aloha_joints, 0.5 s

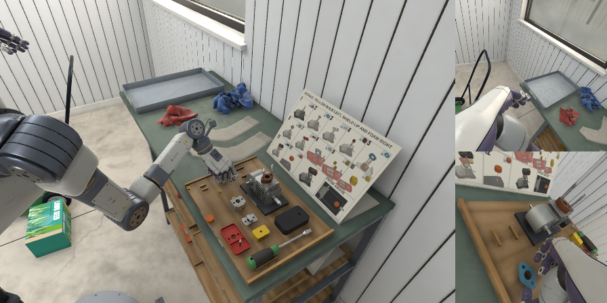R joints 19 0 19 94 -44 -104 73, 470 -442 26, 0 0 -100, -27 -96 0, 29, tips 16 16 107, 16 77 108, 6 44 74, -10 40 66, -21 39 59. L joints 47 71 -15 121 80 -73 85, 518 273 437, 25 -72 -64, -91 -41 11, 96, tips 15 12 123, 21 -106 124, 4 -106 125, -13 -107 122, -28 -104 102. Torso joints 789. Camera -219 -630 739, 75 18 -63, 23 -97 0
[0.826, 1.240, -0.263, 2.119, 1.393, -1.272, 1.487, 1.00, 0.015, 0.012, 0.123, 0.021, -0.106, 0.124, 0.004, -0.106, 0.125, -0.013, -0.107, 0.122, -0.028, -0.104, 0.102, 0.328, 0.003, 0.335, 1.634, -0.776, -1.819, 1.277, 0.30, 0.016, 0.016, 0.107, 0.016, 0.077, 0.108, 0.006, 0.044, 0.074, -0.010, 0.040, 0.066, -0.021, 0.039, 0.059, 0.789]

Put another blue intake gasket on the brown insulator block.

[0.825, 1.240, -0.263, 2.119, 1.393, -1.271, 1.487, 1.00, 0.015, 0.012, 0.123, 0.021, -0.106, 0.124, 0.004, -0.106, 0.125, -0.013, -0.107, 0.122, -0.028, -0.104, 0.102, 0.320, -0.001, 0.339, 1.617, -0.773, -1.796, 1.295, 0.24, 0.016, 0.021, 0.107, 0.016, 0.074, 0.108, 0.006, 0.044, 0.074, -0.010, 0.040, 0.067, -0.022, 0.039, 0.059, 0.789]
